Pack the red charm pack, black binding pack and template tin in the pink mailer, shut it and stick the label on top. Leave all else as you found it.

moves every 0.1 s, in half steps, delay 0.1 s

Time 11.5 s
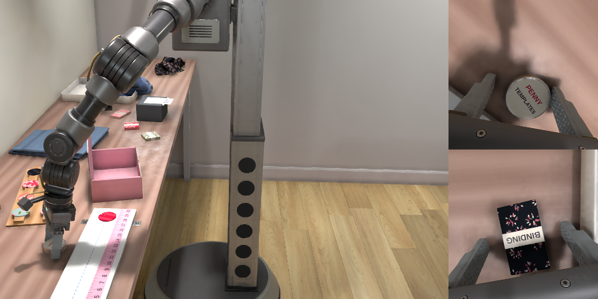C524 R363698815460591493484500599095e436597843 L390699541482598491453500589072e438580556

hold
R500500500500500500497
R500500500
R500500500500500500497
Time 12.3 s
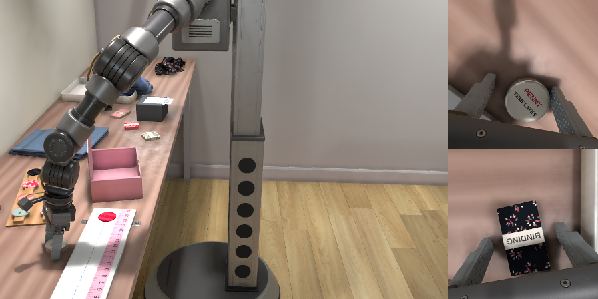C524 R363698815460591493484500599083e436597843 L390699541482598491453500589072e438580556

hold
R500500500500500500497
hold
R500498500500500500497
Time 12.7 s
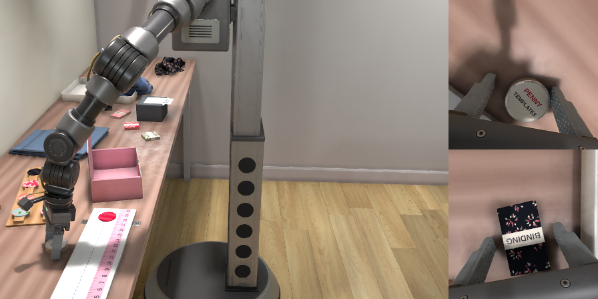C524 R363699815460591493484500599077e436597843 L390699541482598491453500589072e438580556

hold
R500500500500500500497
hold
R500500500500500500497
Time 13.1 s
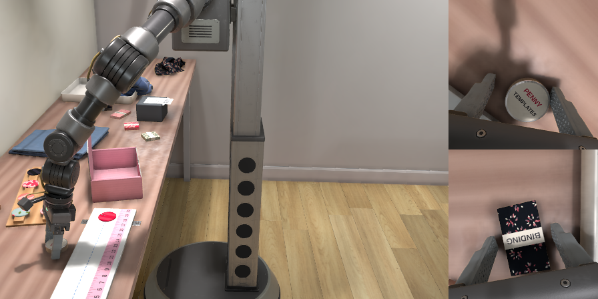C524 R363698815460591493484500599071e436597843 L390699541482598491453500589072e438580556

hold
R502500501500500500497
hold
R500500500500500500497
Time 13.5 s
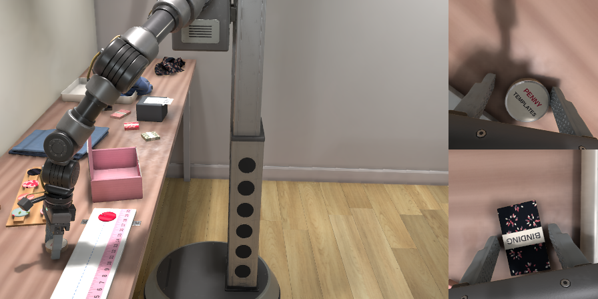C524 R363698815460591493484500599065e436597843 L390699541482598491453500589072e438580556

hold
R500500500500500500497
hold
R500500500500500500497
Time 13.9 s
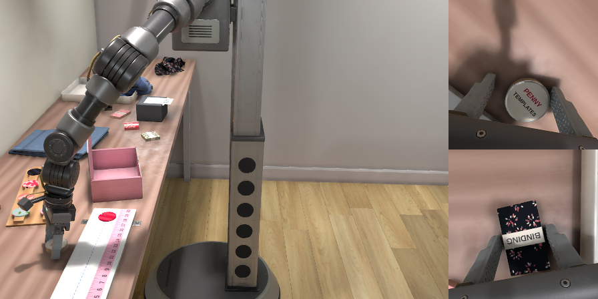C524 R363698815460591493484500599059e436597843 L390699541482598491453500589072e438580556

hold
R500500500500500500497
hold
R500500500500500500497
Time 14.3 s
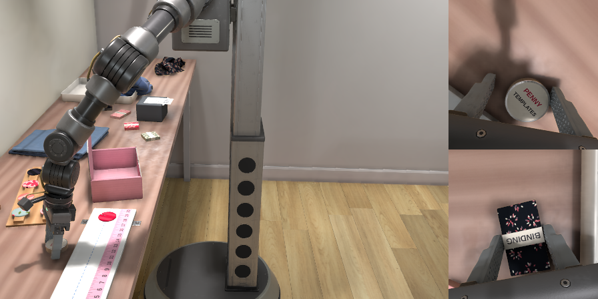C524 R363698815460591493484500599053e436597843 L390699541482598491453500589072e438580556

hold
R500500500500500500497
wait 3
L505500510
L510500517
